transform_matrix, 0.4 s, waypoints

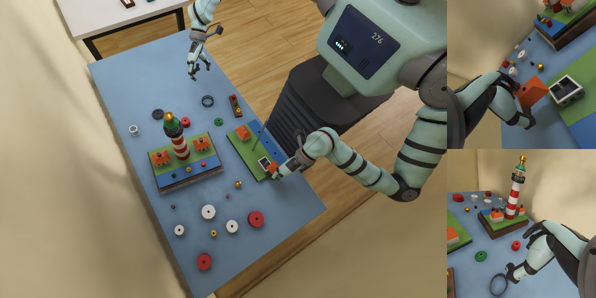R 459 -301 202, -13 42 -90, 96 30 0, 41, tips 12 3 98, 12 76 99, 5 36 62. L 398 172 106, 1 0 -100, -99 -13 -1, 24, tips 13 -15 90, 14 -65 91, 5 -38 55. Base. Camera 712 222 819, -24 -31 -92, -85 52 5
right matrix: -0.268 0.955 -0.127 0.459 0.858 0.296 0.419 -0.301 0.438 0.004 -0.899 0.202; gripper: 0.041; thumb: 0.012 0.003 0.098; index: 0.012 0.076 0.099; middle: 0.005 0.036 0.062
left matrix: 0.128 -0.992 0.007 0.398 -0.992 -0.128 0.002 0.172 -0.002 -0.007 -1.000 0.106; gripper: 0.024; thumb: 0.013 -0.015 0.090; index: 0.014 -0.065 0.091; middle: 0.005 -0.038 0.055
base: 0.000 0.000 0.000

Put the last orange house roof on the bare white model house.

right matrix: -0.268 0.955 -0.127 0.459 0.858 0.296 0.419 -0.301 0.438 0.003 -0.899 0.202
left matrix: 0.018 -1.000 0.003 0.397 -1.000 -0.018 0.000 0.154 0.000 -0.003 -1.000 0.093; gripper: 0.009; thumb: 0.013 -0.017 0.091; index: 0.013 -0.062 0.090; middle: 0.005 -0.037 0.055
